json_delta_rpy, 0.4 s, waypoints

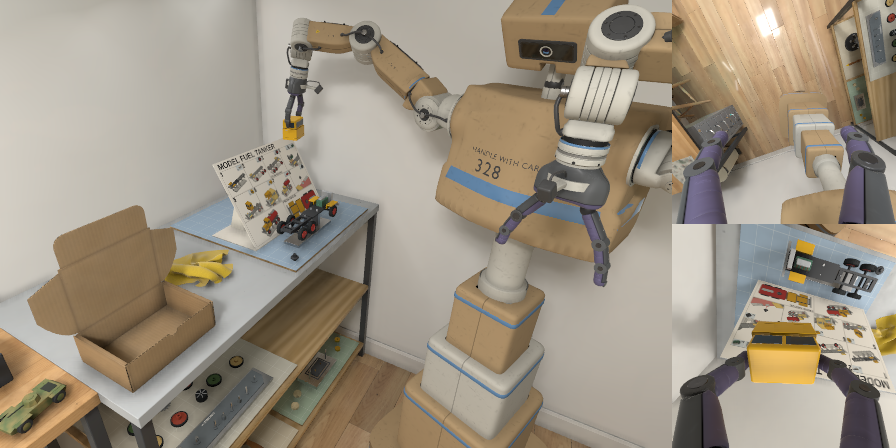R 136 -784 363, 7 -13 -99, 85 53 -1, 68, tips 0 -43 146, 0 41 146. L 365 188 378, 0 0 -100, 0 -100 0, 126, tips 0 75 146, 0 -74 147. Base. Camera 959 356 690, -60 -66 -46, -75 66 3

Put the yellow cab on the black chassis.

{"right": {"position": {"x": 8.8, "y": 55.5, "z": -63.5}, "rotation": {"roll": 1.5, "pitch": 0.6, "yaw": 28.3}, "grip": 0.42, "thumb": {"thumb_x": 0.0, "thumb_y": 18.4, "thumb_z": -2.8}, "index": {"index_x": 0.0, "index_y": -27.1, "index_z": -5.0}}, "left": {"position": {"x": -0.6, "y": 0.0, "z": 0.2}}, "base": {"forward": 0.0, "left": 0.1, "turn_left": 0.0}}
